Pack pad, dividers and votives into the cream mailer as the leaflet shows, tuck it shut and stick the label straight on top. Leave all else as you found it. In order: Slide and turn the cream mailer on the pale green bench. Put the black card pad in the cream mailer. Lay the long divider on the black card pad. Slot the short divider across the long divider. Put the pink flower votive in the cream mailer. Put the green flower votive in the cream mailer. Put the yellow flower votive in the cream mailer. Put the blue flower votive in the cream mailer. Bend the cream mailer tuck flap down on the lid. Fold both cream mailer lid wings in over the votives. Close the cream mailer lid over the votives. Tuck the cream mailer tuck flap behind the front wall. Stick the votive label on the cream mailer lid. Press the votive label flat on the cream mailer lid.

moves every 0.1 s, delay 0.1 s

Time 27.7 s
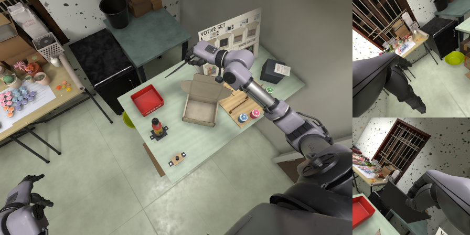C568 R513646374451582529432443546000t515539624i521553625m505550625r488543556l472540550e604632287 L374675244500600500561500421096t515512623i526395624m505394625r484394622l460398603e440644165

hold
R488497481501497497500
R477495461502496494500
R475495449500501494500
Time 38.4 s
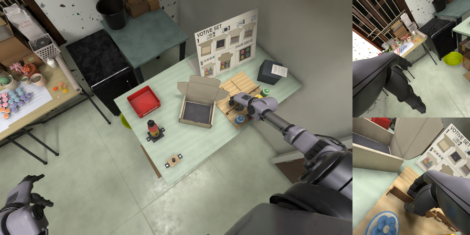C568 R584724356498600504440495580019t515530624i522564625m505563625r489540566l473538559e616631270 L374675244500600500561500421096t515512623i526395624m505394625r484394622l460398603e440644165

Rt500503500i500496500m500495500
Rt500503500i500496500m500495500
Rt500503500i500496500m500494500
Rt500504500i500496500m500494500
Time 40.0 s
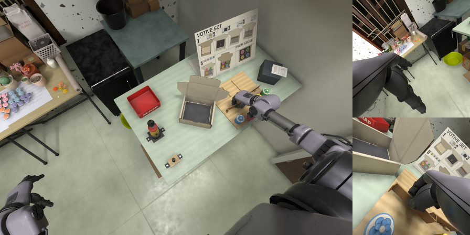C568 R585717356498600504440495580000t515539624i521554625m505550625r489540560l473538555e620628270 L374675244500600500561500421096t515512623i526395624m505394625r484394622l460398603e440644165

R500468501r500501497l500501498
R499479500
R499491499
Rr500501499l500501498
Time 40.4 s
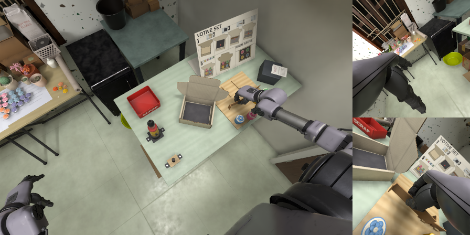C568 R584707356498600504440495580000t515539624i521554625m505550625r488541557l473539553e628618271 L374675244500600500561500421096t515512623i526395624m505394625r484394622l460398603e440644165

hold
hold
R489501481497505498500r500501499l500501500
R476500463496510497500
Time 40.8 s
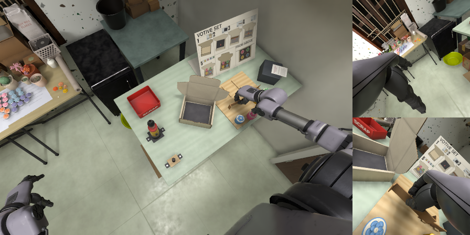C568 R584706356498600504440496580000t515539624i521554625m505550625r488542556l472540551e628618271 L374675244500600500561500421096t515512623i526395624m505394625r484394622l460398603e440644165

R462495458497517497500
R455488470500521497500
R447487486503523498500
R443493498505520500500
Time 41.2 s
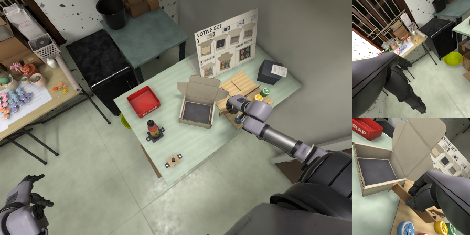C568 R569703341503600501462500593000t515539624i521554625m505550625r488543556l472540551e624627257 L374675244500600500561500421096t515512623i526395624m505394625r484394622l460398603e440644165

R438498505504515500500
R439500508502510500500
R439499509501507499500
R442499509501506500500
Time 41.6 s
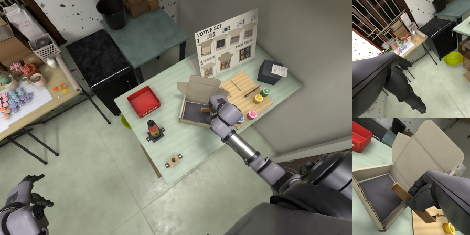C568 R544702343503600505482496598000t515539624i521554625m505550625r488543556l472540551e592648247 L374675244500600500561500421096t515512623i526395624m505394625r484394622l460398603e440644165

R454506510502510502500
R470513511503514503500
R485512508503511502500
R493506504502506502500
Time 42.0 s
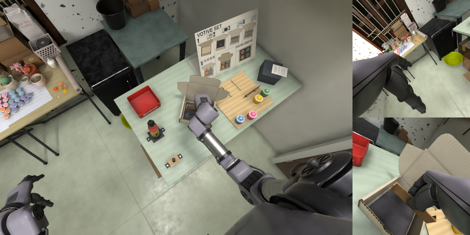C568 R527705347502600507498493600000t515539624i521554625m505550625r488543556l472540551e567653248 L374675244500600500561500421096t515512623i526395624m505394625r484394622l460398603e440644165

R499501501
R501500500
hold
hold
R501510502500503499500t501513495m500493496
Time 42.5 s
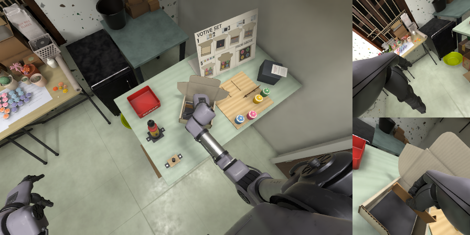C568 R526706348501600508501492600000t515539624i521554625m505550625r488543556l472540551e565653248 L374675244500600500561500421096t515512623i526395624m505394625r484394622l460398603e440644165

R501520504500506499500t501511496i500494498m500494497
R500526503500505499500t501509497i500495498m500495497
R500526501500502500500t501508497
R501526500i500496498
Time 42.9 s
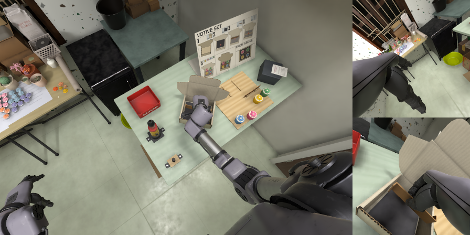C568 R526713349503600508506492599000t515539624i521554625m505550625r488543556l472540551e563653250 L374675244500600500561500421096t515512623i526395624m505394625r484394622l460398603e440644165

R501524500t501507498m500496498
R500519500i500497499
R500514500t500505499m500497499
Rt500502500i500499500m500499500
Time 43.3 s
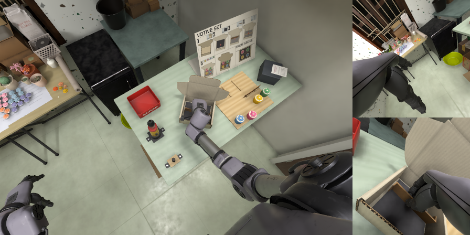C568 R526723349502600508507492599000t515538624i521554625m505550625r488543556l472540551e561653253 L374675244500600500561500421096t515512623i526395624m505394625r484394622l460398603e440644165

R500503500t500500499i500500499m500500499
R500501499t500500499i500501500m500501500
Rt500499500
Rt500499500i500501500m500501500
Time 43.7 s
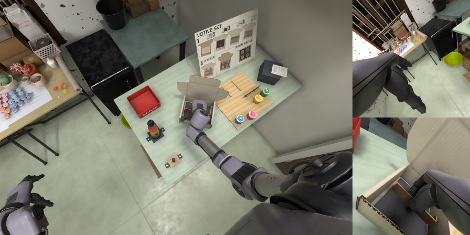C568 R526725349502600508507492599001t515537624i521555625m505551625r488543556l472540551e561653253 L374675244500600500561500421096t515512623i526395624m505394625r484394622l460398603e440644165

Rt500497500i500503500m500503500
Rt500494500i501506500m500508500r500499503l500499502
Rm500509500r500498506l500499504
Rt500497500i500504500m500507500r500498507l500499504
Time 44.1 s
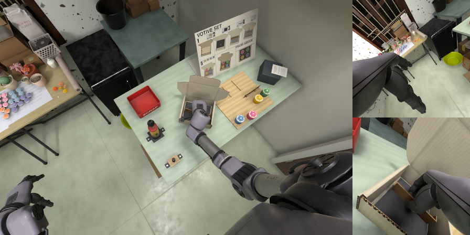C568 R526725349502600508507492599011t515533624i522559625m505557625r488542557l472540552e561653253 L374675244500600500561500421096t515512623i526395624m505394625r484394622l460398603e440644165

Rr500499506l500499505
Rr500500504
Rl500499503
Rr500500502l500499502
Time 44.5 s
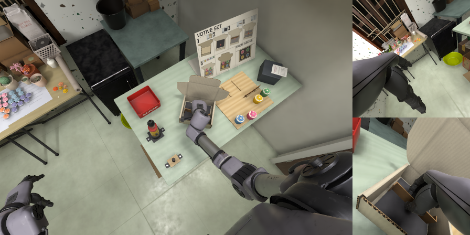C568 R526725349502600508507492599016t515531624i522562625m505562625r489540565l473538558e561653253 L374675244500600500561500421096t515512623i526395624m505394625r484394622l460398603e440644165

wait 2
Rt500502500i500497500m500497500
Rt500504500i500496500m500495500
Ri500496500
Rt500503500i500496500m500495500
Rt500503500i500496500m500495500
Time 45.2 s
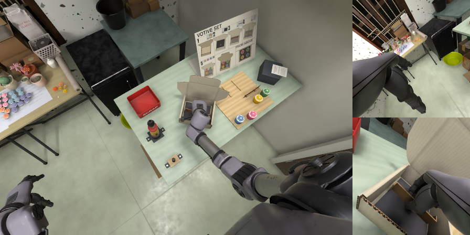C568 R526725349502600508507492599009t515534624i521559625m505558625r489540566l473538559e561653253 L374675244500600500561500421096t515512623i526395624m505394625r484394622l460398603e440644165

Rt500503500i500495500m500495500
Rt500503500i500495500m500496500
Rt500504500i500496500m500497500
Rt500502499i500499499m500499499
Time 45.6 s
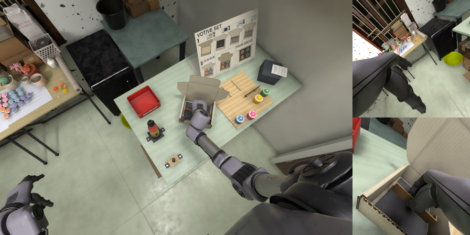C568 R526725349502600508507492599002t515537624i521554626m505552625r489540566l473538559e561653253 L374675244500600500561500421096t515512623i526395624m505394625r484394622l460398603e440644165

Rt500506498i500497498m500498498r500500497l500500498
hold
R500499500t501507498i500496499m500497499r500500497l500500497
Rt500503500i500498500m500498500r500501500l500500499
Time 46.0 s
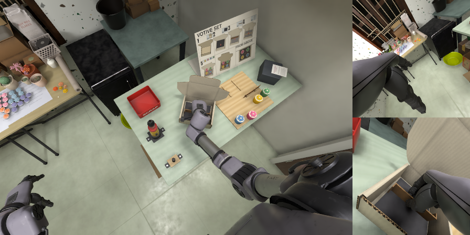C568 R526725349502600508507492599000t515538624i521553625m505551625r489540564l473538558e561653253 L374675244500600500561500421096t515512623i526395624m505394625r484394622l460398603e440644165

Rt500499500i500501500m500500501r500500502l500500502
Rm500501500
Rt500499499m500501499
Rt500499500i500501500m500502499
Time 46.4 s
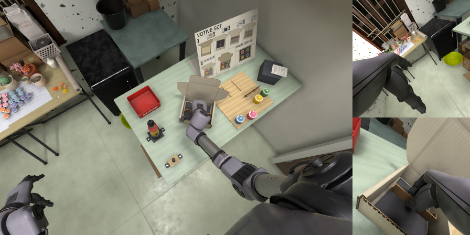C568 R526725349502600508507492599002t515536624i521554625m505552626r489540565l473538559e561653253 L374675244500600500561500421096t515512623i526395624m505394625r484394622l460398603e440644165

Rt500498500i500502500
Rt500495500i501506500m500505500
Rt500495500i501507500m500508500
Rt500497500r500500501
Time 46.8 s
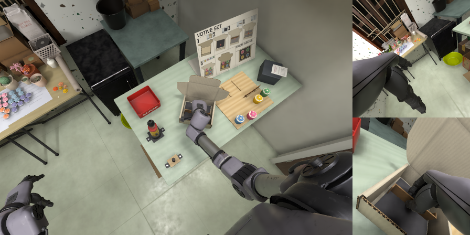C568 R526725349502600508507492599007t515534624i521557625m505555625r489540565l473538559e561653253 L374675244500600500561500421096t515512623i526395624m505394625r484394622l460398603e440644165

hold
Rm500502500
hold
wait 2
R500491500
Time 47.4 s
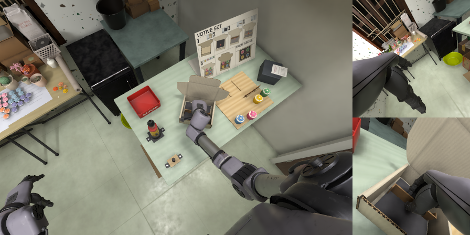C568 R526725349502600508507492599016t515531624i522562625m505562625r489540566l473538559e561653253 L374675244500600500561500421096t515512623i526395624m505394625r484394622l460398603e440644165

R500482500
R499475498
R499472497
R499467495
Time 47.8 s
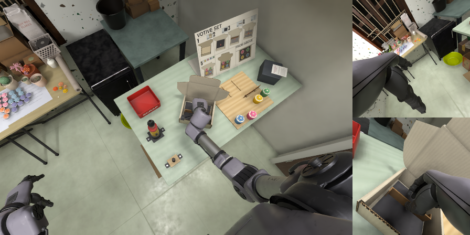C568 R526718348502600508507492599016t515531624i522562625m505562625r489540566l473538559e562653251 L374675244500600500561500421096t515512623i526395624m505394625r484394622l460398603e440644165

R502467494t500497500i500503500m500503500
R520477492500497500500t500496500i500504500m500504500
R540491490500493501500
R554498489500490501500
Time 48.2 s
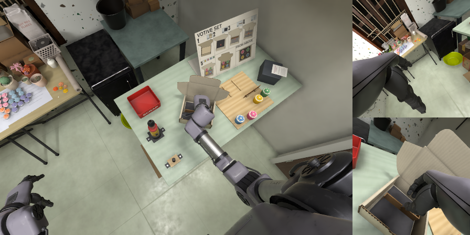C568 R528706346502600508505492600021t515529624i522564625m505565625r489540566l473538559e566653247 L374675244500600500561500421096t515512623i526395624m505394625r484394622l460398603e440644165

R553498490501489501500i500501500
R551497490500487501500
R552496489500485500500
R552495490500483500500
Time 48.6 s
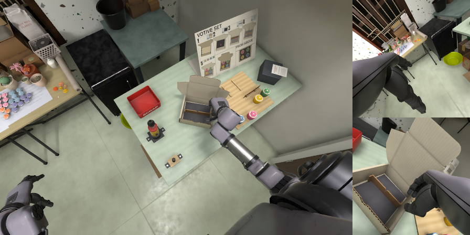C568 R550705341499600509489491599024t515527624i522566625m505566625r489540566l473538559e596646244 L374675244500600500561500421096t515512623i526395624m505394625r484394622l460398603e440644165

R550495490499480500500
R550495490498477499500
R545495491497477498500
R530496494498484499500
